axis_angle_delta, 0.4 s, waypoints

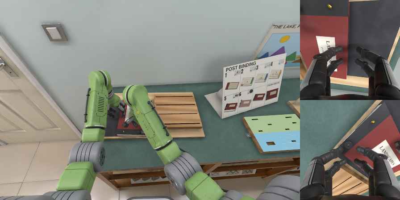R 476 34 69, 4 -4 -100, 71 71 0, 31, tips 18 -24 146, 18 23 147, -18 18 146, -18 -17 146. L 568 171 55, -1 -13 -99, 2 99 -13, 33, tips 18 22 146, 18 -27 149, -18 -25 148, -18 21 147. Base. Camera 110 0 728, 63 -2 -78, -2 -100 0

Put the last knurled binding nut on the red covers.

right position: 5.0 -2.1 1.0; rotation: 0.09 0.06 0.99 27.3; gripper: 2.8; thumb: 0.0 0.3 0.0; index: 0.0 -0.1 0.1; middle: 0.0 0.4 0.1; ring: 0.0 -0.4 0.0
left position: 7.1 4.8 3.0; rotation: 0.27 -0.29 0.92 21.5; gripper: 2.8; thumb: 0.0 0.1 0.1; index: 0.0 0.4 -0.3; middle: 0.0 0.3 -0.2; ring: 0.0 0.0 0.0
base: 0.0 0.0 0.0
